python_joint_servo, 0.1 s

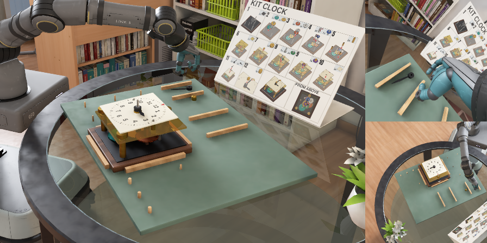R joints 17 54 51 59 -16 54 -40, 612 172 81, -4 1 -100, 55 84 -2, 18, tips 14 18 90, 14 61 92, 5 37 62. Torso joints 229. Base. Camera 1010 -1084 649, -27 83 -49, 95 33 3
arm.servo_j([0.297, 0.946, 0.897, 1.033, -0.273, 0.934, -0.697])
arm.gripper.move(0.018)
arm.move_thumb(0.014, 0.018, 0.090)
arm.move_index(0.014, 0.061, 0.092)
arm.move_middle(0.005, 0.037, 0.062)
torso.move(0.229)
base.move(0.000, 0.000, 0.000)

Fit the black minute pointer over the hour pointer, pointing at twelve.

arm.servo_j([0.196, 1.087, 0.930, 0.837, -0.291, 1.067, -0.893])
